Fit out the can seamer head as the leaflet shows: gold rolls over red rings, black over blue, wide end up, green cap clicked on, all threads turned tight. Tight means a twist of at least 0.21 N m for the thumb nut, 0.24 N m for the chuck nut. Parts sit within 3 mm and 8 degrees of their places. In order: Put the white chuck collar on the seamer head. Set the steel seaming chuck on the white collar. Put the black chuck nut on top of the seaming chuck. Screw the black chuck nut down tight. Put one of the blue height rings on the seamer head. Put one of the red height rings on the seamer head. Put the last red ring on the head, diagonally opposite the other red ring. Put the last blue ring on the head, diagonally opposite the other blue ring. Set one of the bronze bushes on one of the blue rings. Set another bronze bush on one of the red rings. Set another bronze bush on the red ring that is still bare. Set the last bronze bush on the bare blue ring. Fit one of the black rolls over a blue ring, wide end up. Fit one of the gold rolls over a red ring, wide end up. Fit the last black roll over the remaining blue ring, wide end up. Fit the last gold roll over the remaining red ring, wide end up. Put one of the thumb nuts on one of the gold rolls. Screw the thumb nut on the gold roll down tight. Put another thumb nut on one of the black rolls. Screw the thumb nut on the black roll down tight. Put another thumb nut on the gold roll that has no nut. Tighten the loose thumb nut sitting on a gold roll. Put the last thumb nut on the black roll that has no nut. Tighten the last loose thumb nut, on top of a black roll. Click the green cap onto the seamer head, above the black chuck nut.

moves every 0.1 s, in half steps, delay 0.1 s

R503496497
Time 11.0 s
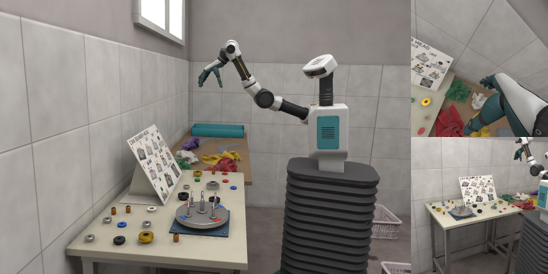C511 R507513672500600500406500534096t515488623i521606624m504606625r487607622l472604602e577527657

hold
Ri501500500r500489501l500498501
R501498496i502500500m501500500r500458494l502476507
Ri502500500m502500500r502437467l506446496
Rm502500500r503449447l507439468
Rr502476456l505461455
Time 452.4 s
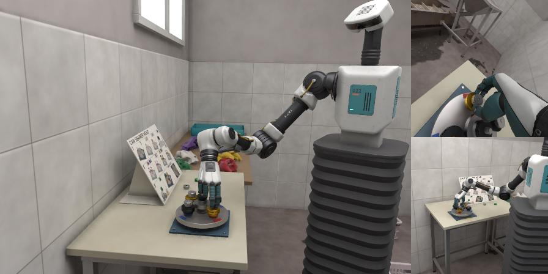C511 R509606501500600501495501400023t514529624i524567625m506567625r490540561l479540555e564571577

R503498497499614502500
R503498497499614502500r500501497l500501498
R503498497499616502500
R501498498500616500500
R501498498502620501500m500496499r499501499l500501498
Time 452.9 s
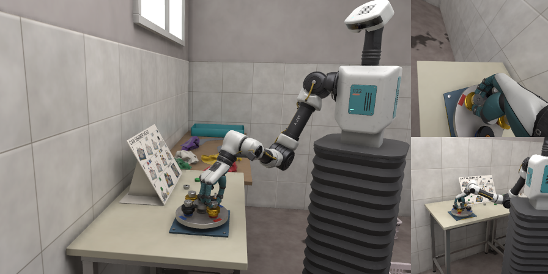C511 R509606501501600500414501449023t515529624i524567625m506566625r491541557l478541552e582582569

R501500498502624501500
R501498498502626501500
R501498498502628501500t502511497r500502499
R500498500504628501500
R500498500504616501500t502509498i499496499m500497499r500501500
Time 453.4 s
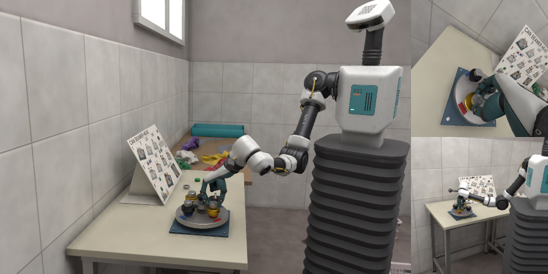C511 R510606500502600499414502551023t515529624i524567625m506566625r490543556l478542551e588578544

R500492500501540503500t501503500i500499500m500499500r500499500
R502488501499448502500t500499500i500501500m500501500
R503486503499390502500t500497500i500503500m500503500r500499500
R503484503499376502500t500496500i500505500m500505500
R504488501499374502500i500504500m500504500
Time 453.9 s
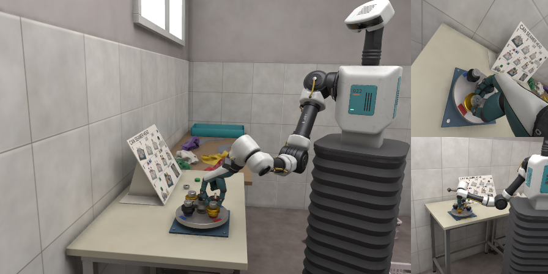C511 R509605501501600500408501539028t515525625i524569625m506568625r490542556l478542551e588577542

R503492499499374502500t500497500i500502500m500502500r500499502l500499501
R503496499499380502500l501497503
R503496499497384501500r500499506l501498505
R503496499498386499500r500499504
R503494499498386499500l500500502
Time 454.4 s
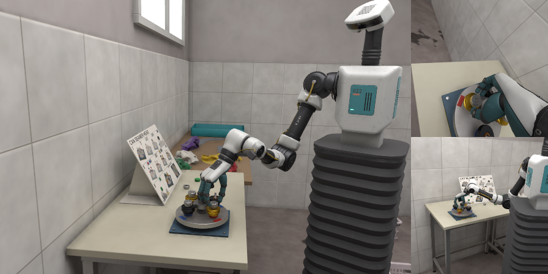C511 R509604501500600501421501438034t515522625i524572625m506571625r490540560l479539554e583582567

R502494501498388499500r500500502l500500503
R502494501496390499500r500500502
R502496501497390497500t500506500i500496500m500496500r500500504l500500504
R500498500499392497500
R501500498499392497500t500506500i500496500m500496500
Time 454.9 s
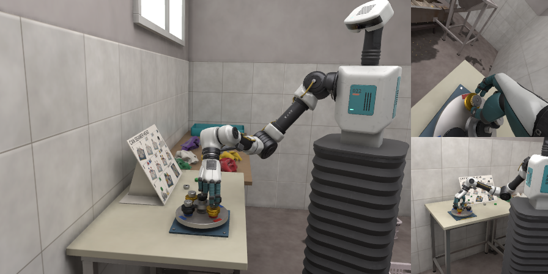C511 R509604501499600501507501400029t515525625i524570625m506569625r490540565l478539559e565571578

R501502498499394497500t500504500i500495500m501500500
R503506499498398499500t500500499m500501500
R503504499498416499500t500504499i500499500m500499500l501500499
R504500500500454500500t500509498i499498499m500496499r500500498l501500498
R504496501t500513497i499497499m500494499r500500497l501500497
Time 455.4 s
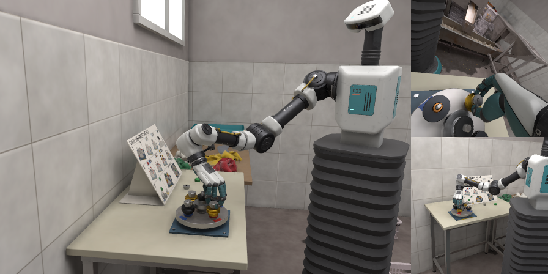C511 R509606501500600499579500439024t516527625i524567625m506567625r490540565l479539559e555558553

R504496501502498501500i499496499
Rt500512497i499495499r500500497l500500497
Rm500495498r500500497
R504496500500504500500t500512497l500500498
R504496500500538500500r500500497l501501498
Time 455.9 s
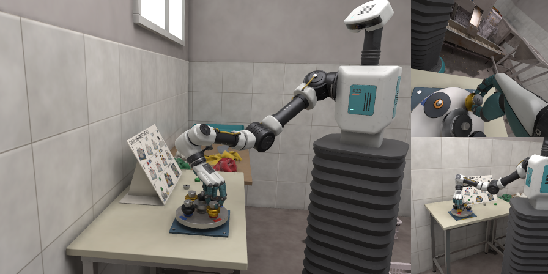C511 R509606501500600500579500439023t516528624i523566625m506566625r490540561l479539555e556558553

R504496501500576500500
R506496502500598500500i500496499r500501497l500501498
R504496500500606500500
R504498500499608502500
R505498498499610502500r499501499l500501498
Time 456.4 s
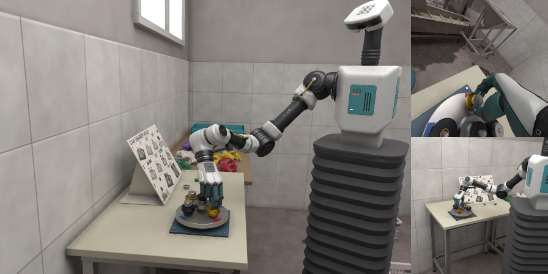C511 R509606501500600501520501402023t514529624i524566625m506567625r491541558l479541553e561568571

R503498497499608502500
R503498499500610500500
R501498498500614500500t503511497r500501499
R501498498502616501500
R501498498502616501500
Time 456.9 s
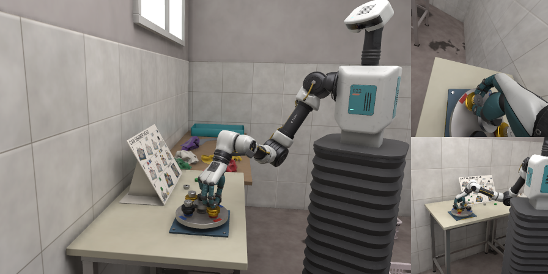C511 R510606501501600500431501428023t514529624i524566625m506567625r490542556l478542551e577579575

R500498500504616501500
R500498500504620501500
R500498500504624500500
R500498500504626500500
R500498500504626500500
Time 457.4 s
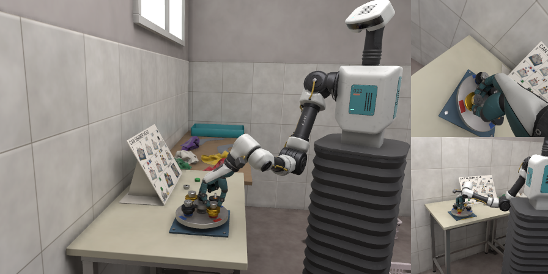C511 R509606500501600499406502533023t515529624i524566625m506566625r490542556l478542551e589579546

R500498500504626500500
R502494501t501506499i499498500m500498500
R503488503503480499500t501500500i500501500m500500501
R503484503502408501500t501498500i500502500m500502500
R503484503501380503500t501496500i500504500m500504499
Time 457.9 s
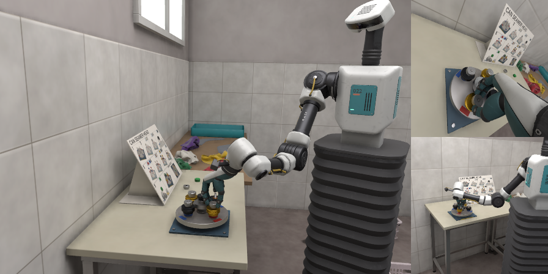C511 R509605500501600500417501556026t515526625i524567625m506568626r490542556l478542551e587576540

R504486501500374500500t500496500i500505500m500505499
R504492501500374500500m500502500
R502496501500376500500r500500503l500499503
R503498499500382500500t500499500m500500501r500499504
R503496499498384499500r500498508l501498506
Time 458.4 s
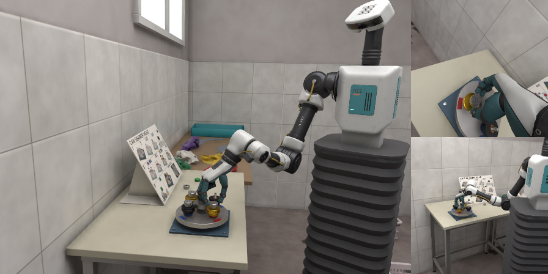C511 R509604501500600501411501454034t515522625i524572625m506571625r490542559l478541553e584582565

R504496500498384499500l500499504
R504496500498386499500l500500503
R503496499498390499500r500500502l500500502
R500496500499390497500t500504500i500497500m500496500r500500502l501499503
R500498500499390497500t500506500i500495500m500494500
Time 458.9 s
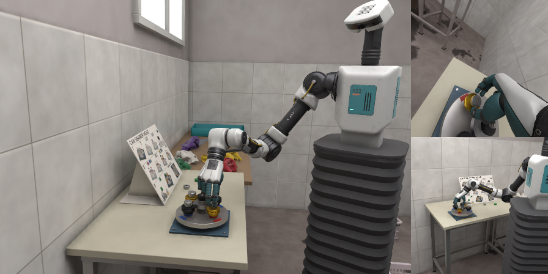C511 R510604501499600501480501402034t515522625i524572625m506572626r490540565l478540558e570575578

R500500500499390497500m500494500
R500502500499394497500t500505500i500495500m500495500
R502504501499396497500t500502499i500499500m500498499
R504506501498410499500t500507498i499498499m500497498r500500498l500500499
R506504502500478500500t500511497i499496499m500495498r500500497l500500497
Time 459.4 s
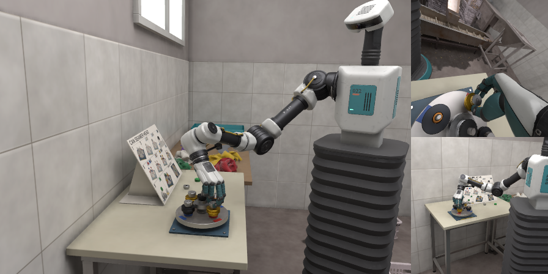C511 R509606501499600500571500430024t515527624i524567625m506566625r490540566l479539560e556560557

R504500501502554501500t500508498i499497499m500496499l501500497
R505498504502596501500t500510497r500500497
R506498502500608500500t501510498i499497499m500495499r500500497l501501497
R504498500498610499500t503510498i499495499m500494498
R505498498498612499500r500500497l500500498
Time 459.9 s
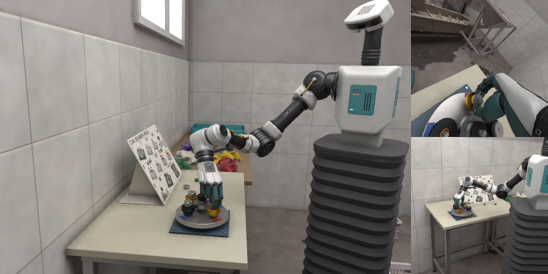C511 R509606501500600501519501402023t513529624i523567625m506567626r490540562l479539555e561568572

R505500498499612502500r500500497l500500498
R505500498499614502500l500500498
R503498497499614502500
R503498497500616500500r500501498l500501498
R503500499500616500500
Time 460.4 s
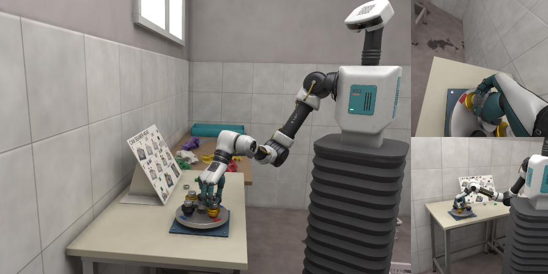C511 R509606501501600501430501428023t514529624i523567625m506566625r490540558l479540553e577579574

R503500499499618502500
R501500498501622503500r499501499l500501499
R501500498502628501500
R501498498502628501500
R500498500501628503500r500502500
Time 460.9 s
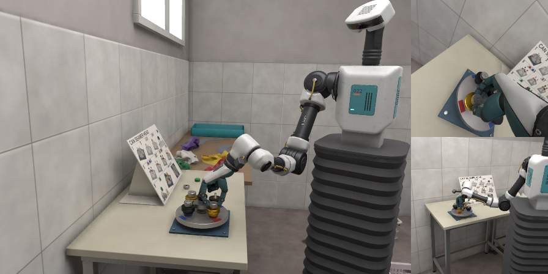C511 R510606501502600500403502525023t515528624i523566625m506566625r490541556l478541551e589581550

R500500500501626503500
R502498501501598503500
R502498501502550501500
R501498503502516501500
hold
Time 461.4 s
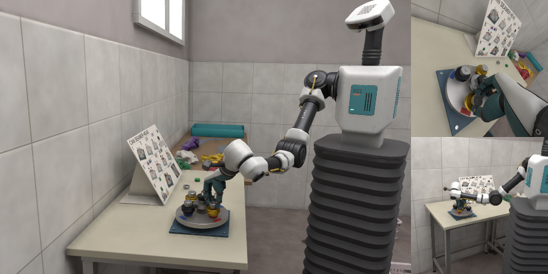C511 R509606500501600500447500585023t514528624i523566625m506566625r490543556l478541551e582569532

hold
R502494501497452501500t502508498i500497499m500497499
R502490501497402501500t500502500i500499500m500499500
R502486501497376501500t500498500i500501500m500501500
R500484500499376504500t499496500i500503500m500503500
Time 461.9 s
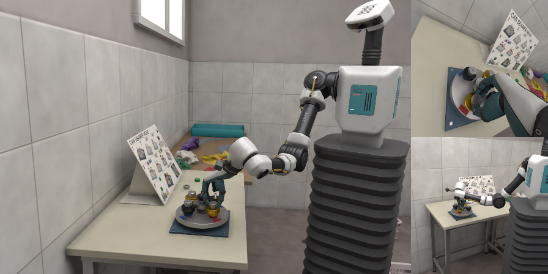C511 R510606501502600500417501556025t515527625i524567625m506567626r490543556l478541551e586574538

R502486501499374504500t499495500i500504500m500505500
R504492501499376502500m500504500
R502494501497378501500r500499502l500500503
R503496499497382501500t500499500r500498506l500499503
R504496500497384501500r500499505l501498506
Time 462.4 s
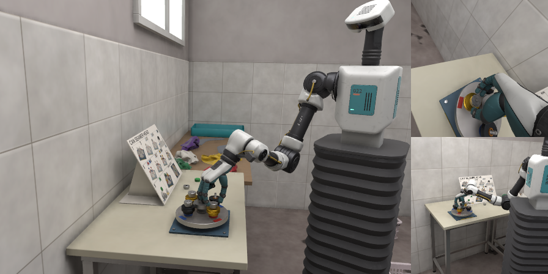C511 R509604501500600501417501444034t514522625i524571625m506571625r490542559l478541553e582582567

R504496500498388499500l500499503
R502494501498388499500r500500502
R502494501499388497500r500500502l500500502
R502494501499390497500t500506500i500495500m500495500r500499504l501499504
R501498498497392497500
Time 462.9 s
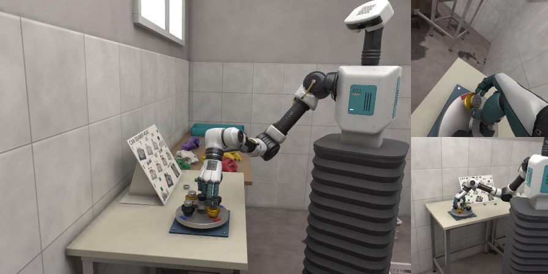C511 R509605501499600502499502400032t515523625i524570625m506570625r490541564l478539558e565571577

R501500498496392499500i500495500m500495500
R503502499498396499500t500501500i500499500m500499500
R502506501500398500500t501505499i500498499m500498499r500500499l500500499
R502504501500442500500t501510497i499496499m500496498r500500497l500500497
R504500500500518500500t501511497i499495499m500495498l501500497
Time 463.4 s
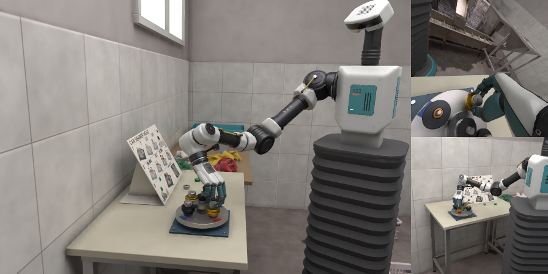C511 R509606500500600500573500431024t516527624i524566625m506566625r490540565l479539559e556560556

R506498502500578500500t499511497m500497499r500500497
R506496502500604500500t499511497i499494499m500496499r500500497l501501497
R504498501500610500500
R504498500500612500500t503510498r500500497l500500498
R505498498499610502500m500494498r500500497l500500498
